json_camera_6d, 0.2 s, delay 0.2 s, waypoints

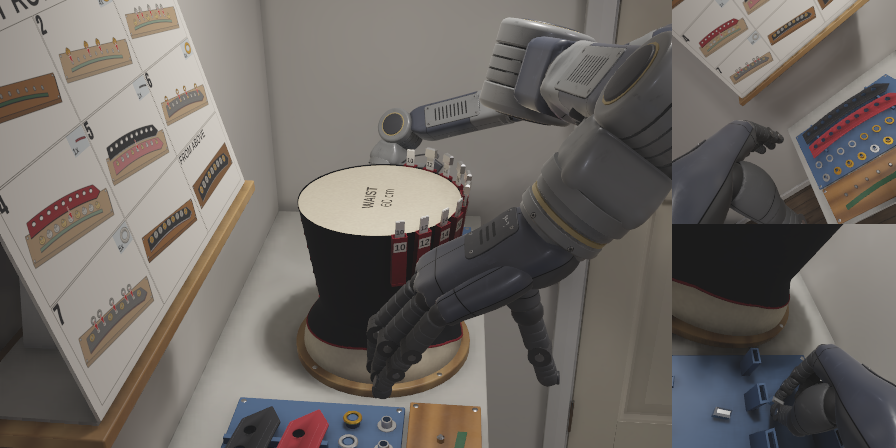R 61 59 1417, 7 90 42, -72 34 -60, 0, tips 15 37 125, 16 54 126, 7 43 73, -10 40 65, -21 39 59. L 97 106 576, 5 89 46, 99 2 -15, 96, tips 15 12 123, 21 -106 124, 4 -106 125, -13 -107 122, -28 -104 102. Base. Camera 728, -5 -89 -46
{"right": {"position": [0.061, 0.059, 1.417], "rotation": [0.686, 0.265, -0.678, -0.725, 0.339, -0.600], "gripper": 0.000, "thumb": [0.015, 0.037, 0.125], "index": [0.016, 0.054, 0.126], "middle": [0.007, 0.043, 0.073], "ring": [-0.010, 0.040, 0.065], "little": [-0.021, 0.039, 0.059]}, "left": {"position": [0.097, 0.106, 0.576], "rotation": [0.139, -0.463, 0.875, 0.989, 0.022, -0.146], "gripper": 0.096, "thumb": [0.015, 0.012, 0.123], "index": [0.021, -0.106, 0.124], "middle": [0.004, -0.106, 0.125], "ring": [-0.013, -0.107, 0.122], "little": [-0.028, -0.104, 0.102]}, "base": [0.000, 0.000, 0.000]}

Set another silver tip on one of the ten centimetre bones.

{"right": {"position": [0.060, 0.022, 1.396], "rotation": [0.686, 0.265, -0.678, -0.725, 0.339, -0.600], "gripper": 0.000, "thumb": [0.017, 0.048, 0.121], "index": [0.018, 0.043, 0.122], "middle": [0.007, 0.043, 0.067], "ring": [-0.010, 0.040, 0.058], "little": [-0.021, 0.040, 0.054]}, "left": {"position": [0.097, 0.106, 0.576], "rotation": [0.139, -0.464, 0.875, 0.989, 0.023, -0.146], "gripper": 0.096, "thumb": [0.015, 0.012, 0.123], "index": [0.021, -0.106, 0.124], "middle": [0.004, -0.106, 0.125], "ring": [-0.013, -0.107, 0.122], "little": [-0.028, -0.104, 0.102]}, "base": [0.001, 0.000, 0.001]}
